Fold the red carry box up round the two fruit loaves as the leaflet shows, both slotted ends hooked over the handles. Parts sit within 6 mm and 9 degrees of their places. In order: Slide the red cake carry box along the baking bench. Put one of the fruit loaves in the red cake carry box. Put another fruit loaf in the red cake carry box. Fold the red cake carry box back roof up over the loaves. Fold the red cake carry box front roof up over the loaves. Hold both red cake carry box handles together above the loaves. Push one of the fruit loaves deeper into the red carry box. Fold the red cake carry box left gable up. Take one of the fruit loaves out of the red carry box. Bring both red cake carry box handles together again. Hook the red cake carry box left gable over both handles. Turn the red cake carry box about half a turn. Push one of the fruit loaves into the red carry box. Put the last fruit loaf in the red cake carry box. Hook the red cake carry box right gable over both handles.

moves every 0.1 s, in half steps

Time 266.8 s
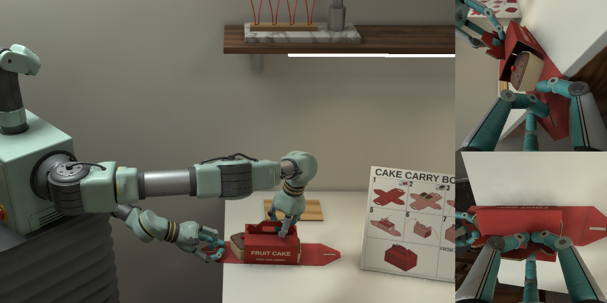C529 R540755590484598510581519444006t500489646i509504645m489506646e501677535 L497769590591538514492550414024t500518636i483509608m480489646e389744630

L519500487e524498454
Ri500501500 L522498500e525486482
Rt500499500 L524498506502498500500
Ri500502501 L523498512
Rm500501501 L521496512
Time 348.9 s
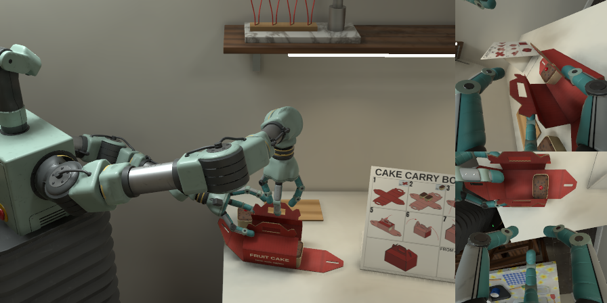C529 R535715564500600500572500431049t500467647i528516646m472516646e496651504 L521742593593528478466548419100t500563647i548472647m452472647e406718642

L494500500t500491500i490506500m510506500
L494500500500500502500t500491500i490506500m510506500
L494500500t500491500i490506500m510506500
L494500500502500502500t500491500i496503500m498500500
Lt500490500i495503500m496498500
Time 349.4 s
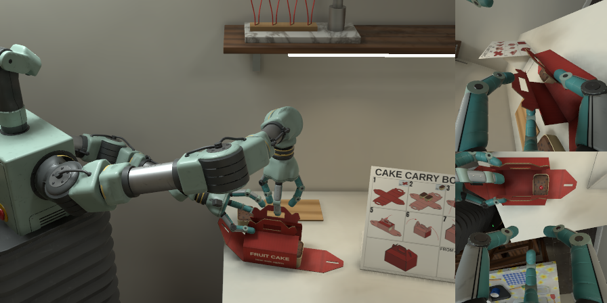C529 R535715564500600500572500431049t500467647i528516646m472516646e496651504 L521743593593529478466548419071t500550647i534481647m463478647e406718643

L494498500t500488500
L494500500500500502500t500488500
L494500502t500491498i486508496m517510497
R498498502 L494500502500500502500t500482493i473515487m532519489
R497502508 L494500500t500476490i466519480m540523482
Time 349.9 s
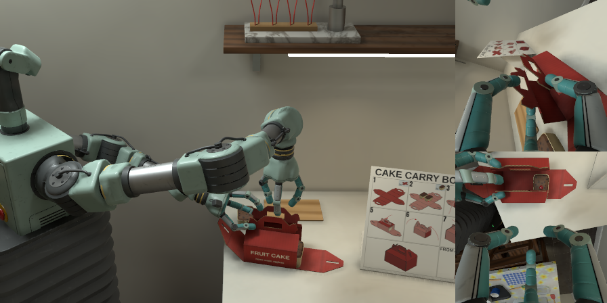C529 R535715564500600500572500431049t500467647i528516646m472516646e496651504 L520744593593530478465548419042t500532645i520489643m472484644e406717643

R497506516 L494502500500500502500t500486494i481511489m522513490
R498512528500500502500 Lt500491498i492505499m508505499
R499518536 L496502500500500502500t500501504i503497508m497499506
R499522544 L496502500502500502500t500502504i505496508m494497507
R499524546502500502500 L498504500t500501503i503498506m496498505
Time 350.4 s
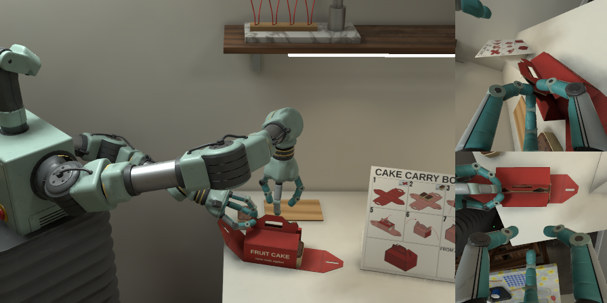C529 R535718570499600500572501431049t500467647i528516646m472516646e498652510 L520745593592532478465547419009t500519643i505497640m490494640e406717643

R499524546 Lt500501501i503498503m496498502
R499524546502500504500 L496504500500500502500t500496497i501499497m504503496
R499524546 Lt500477488i475514480m525515482
R499524546 L496502500500500502500t500479491i477513485m522513487
R499524546502500502500 L496502500t500490498i487507496m510507497
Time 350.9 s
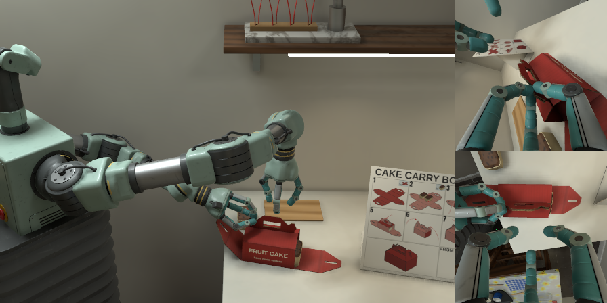C529 R536723578497600501572503431049t500467647i528516646m472516646e499655519 L520746592592533478464547420000t500512641i502499638m495496638e406717643

R497524544 L496504500502500502500t500500502i497502501m501501502
R497522538 L496504500t500503502i501499502m498499502
R498516530500500502500 L498504500t500503501i503499502m497498502
R499508518 Lt500503501i504498502m495498502
Lt500500501i502500502m497499502
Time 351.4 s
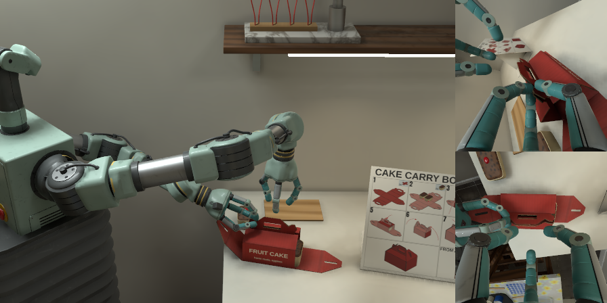C529 R536728587495600501572504431049t500467647i528516646m472516646e500658527 L520747593591534478463547420005t500516644i504497643m491494643e406717643

R496498502 Lt500500501i501500502m497500502
Li501499502
Lt500501501i502499502m498500501
hold
Li502499501
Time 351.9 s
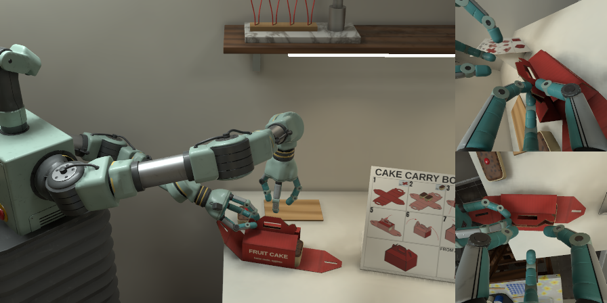C529 R536728587495600501572504431049t500467647i528516646m472516646e500658527 L520747593591534478463547420009t500517646i505497645m488493645e406717643

hold
Li502499501
R496502500 Lm499500501
R496512502502500500500
R496528504502500502500
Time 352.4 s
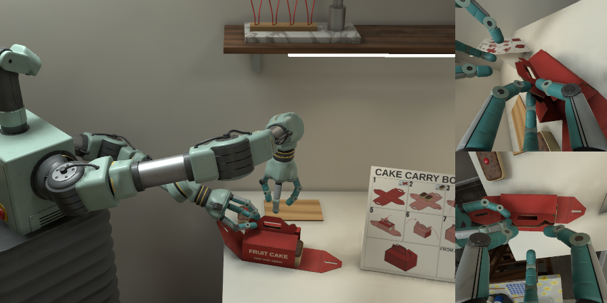C529 R536729587495600501572504431049t500467647i528516646m472516646e500659527 L520747593591534478463547420011t500518646i507496646m487492646e406717643

R496546506502502504500 Lm499500500
R495560508502502506500
R495570510502502506500
R495568510
R496560506504502502500
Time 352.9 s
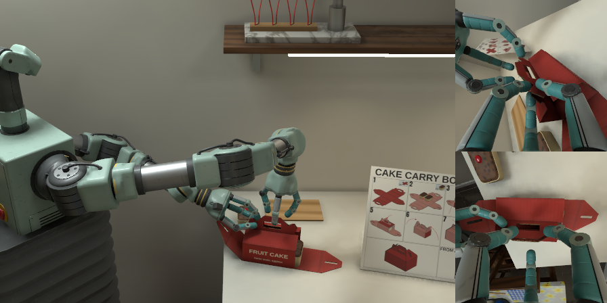C529 R536742589491600502571508430049t500467647i528516646m472516646e501666530 L520747593591534478463547420012t500518646i507495646m486492646e406717643

R496548502
R496536500
R496524500502500500500
R496512500
hold
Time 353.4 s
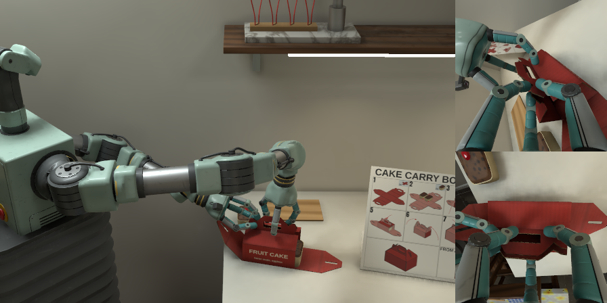C529 R535750589491599504571509430049t500467647i528516646m472516646e502671531 L520747593591534478463547420012t500518646i507495646m486492646e406717643

hold
hold
Rt500502500i498499500m502499500
Rt500511500i491495500m509495500
R496498500502500498500t500512500i490494500m510494500
R494498500t500512500i490494500m510494500
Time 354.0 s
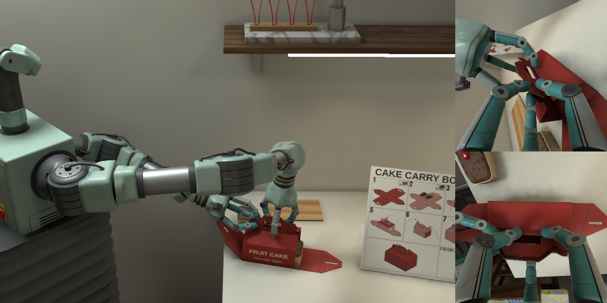C529 R536750589491599504571510430034t500476647i523513647m478512647e502671530 L520747593591534478463547420012t500518646i507496646m486492646e406717643

R494500498t500511500i489494500m510494500
Rt500504499i494498498m505498498
R494500498t500511494i484492491m514492492
R492500499502500500500t500513492i481490487m518490488
Rt500509495i487494492m513493492 Lt500516500i516491501m485491500
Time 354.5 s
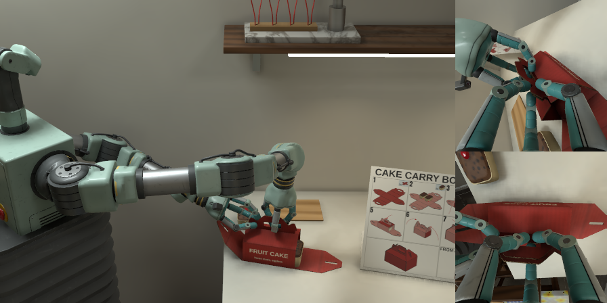C529 R535751589491599505571510430002t500491642i508503641m491505642e502672529 L520747593591534478463547420012t500517646i507495646m486492646e406717643

Rt500505498i491497496m510494495 Lt500506500i514493500m494496500
R494498500t500502500i495498499m505497499e499498510 L496496498t500511500i522489500m489493501
Rt500503499i494497497m506496497 Lt500508500i515492500m491495500
Rt500504498i492497496m507496496 Li509495500
Rt500505498i491496495m508495495
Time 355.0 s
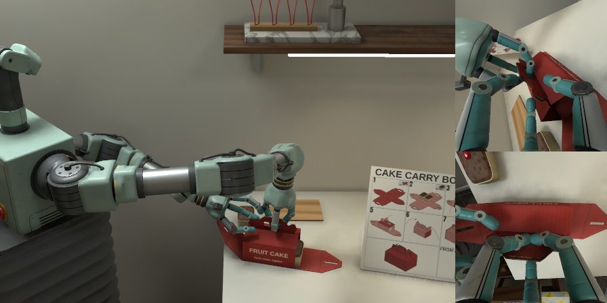C529 R535751589491599506571510430000t500492642i507503642m494504642e502671529 L520747593591534478463547420051t500533647i530483646m472483646e406717642

Rt500494504i505504504m495503504 Lm498499500
Rt500503499i494497497m506496497
Rt500513493i483491488m517490488
Rt500516490i479489485m521488484
Rt500509495i487494492m513492491
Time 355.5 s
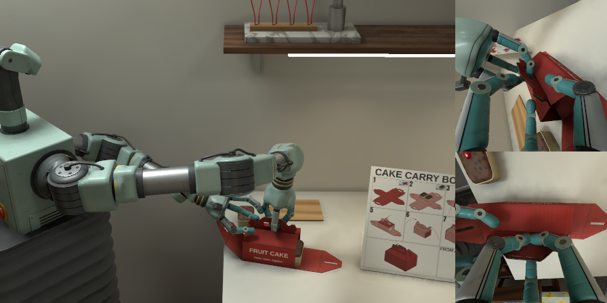C529 R535751589491599506571510430000t500493643i506502642m495503642e502671529 L520747593591534478463547420053t500535647i530483646m470482646e406717642

Rt500505497i492497496m508495495
Rt500495503i504504504m496502503
Rt500499501i499501501m501499500
Rt500501500i498500499m502498499 L492496501
Rt500503499i496499498m504497498 L484492503
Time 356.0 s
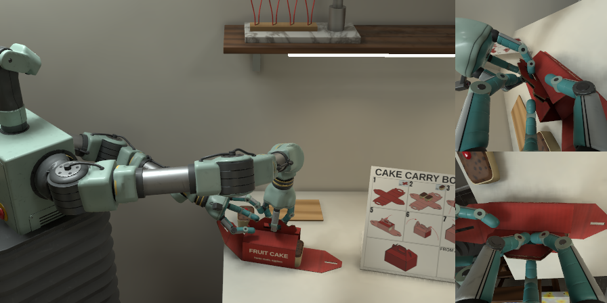C529 R535751589491599506571510430001t500490645i507503644m493504644e502671529 L520747593591534478463547420053t500535647i530483646m470482646e406717643

L469486506
Rt500500501i500501501m500500501 L457480511
R496500500i501501501 L441478512500496500500e471506542
R496502500 L423480516500490500500e459520543
R496504500i499501500 L408484517500484500500e449536538
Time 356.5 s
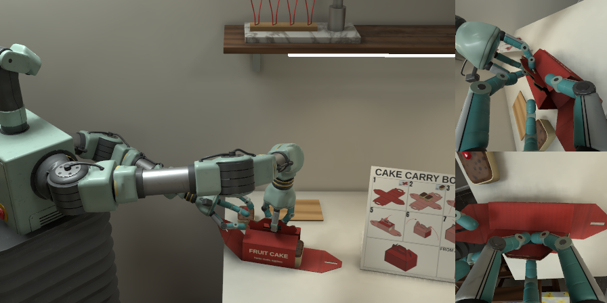C529 R535751589491599506571510430002t500491645i508504644m493504645e502671529 L511744595592534480465547419053t500535647i530483646m470482646e401718649

R496506498 L398484518500480500500e441546532
R496506498t500499500i500501501 L394484518500478500500e440552522
R496508498i501501501m499500500 L394484518500476500500e439556513
R498508500 L404486517500478500500e445550508
R498508500t500499501m498501501 L421490514500482500500e456542503
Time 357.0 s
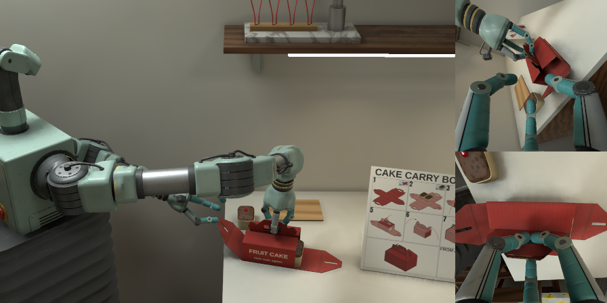C529 R535752589491599506571510430003t500490645i508503644m492505645e502672529 L490742599594535494477547415053t500535647i530483646m470482646e388729654

Rt500499501i502502502 L443492510500488500500e470528500
R496504500 Le484516499
Rm499501501
hold
hold
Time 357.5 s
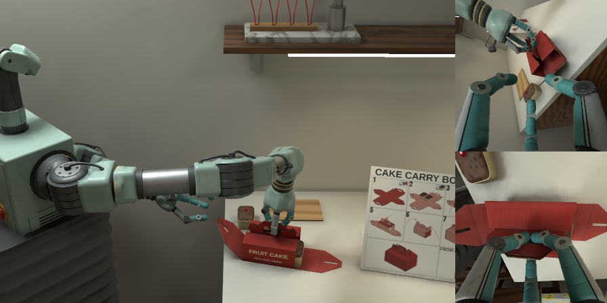C529 R535753589491599506571510430004t500489646i508503645m491506646e502672529 L484741600594535499481547414053t500535647i530483646m470482646e384733654

hold
Rt500499500i502503501 Lt500494500i491505500m509505500
Li492504502m511506500
Rm499500500 L496498500i483510493
Lt500498500i483510492m505503500
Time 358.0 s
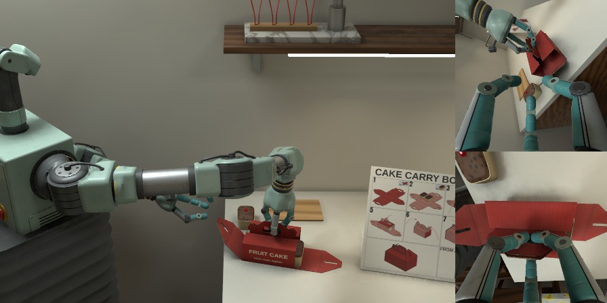C529 R535753589491599506571510430005t500488646i509504645m491506646e502672529 L483741600594535499481547414036t500529647i521488646m479487647e384733654

Li483510491
Li485509490
Li485508489
Li486508488
Li487507487
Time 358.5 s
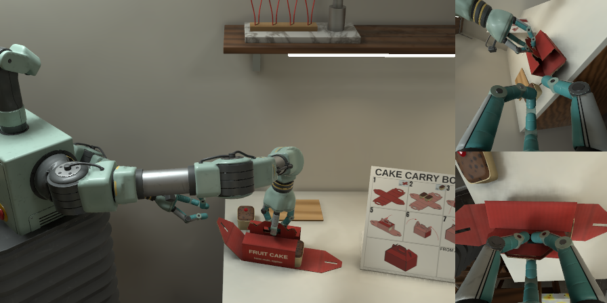C529 R535753589491599506571510430006t500488646i509504645m490506646e502672529 L483741600594535499481547414019t500529647i499501632m480488647e384733654

Li488507486
Li491506486
Li494504488
Li497502491
hold
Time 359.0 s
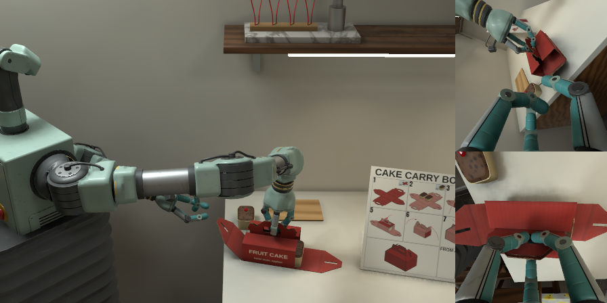C529 R535753589491599506571510430006t500488646i509504645m490506646e502672529 L483741600594535499481547414030t500528647i484510613m480488647e384733654

L504498498t500496497i499500497
L518500497500502504500t500495497
L537502495499504510500t500496497i500500499
L557506494501506516500t500497497e554450496
L571510491501510518500t500497497e565436493
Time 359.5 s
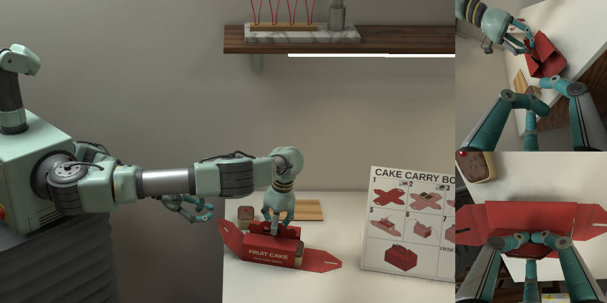C529 R535753589491599506571510430006t500488646i509504645m490506646e502672529 L487742600593538498479546414028t500524643i483510608m480489647e389730653

L577512490500510520500t500497497e569430489
L575514490501510518500
L569516489501510516500
Rt500501500i501502501m501500500 L563522489501508512500
Rt500499500i502502501m500500501 L557526488501508510500
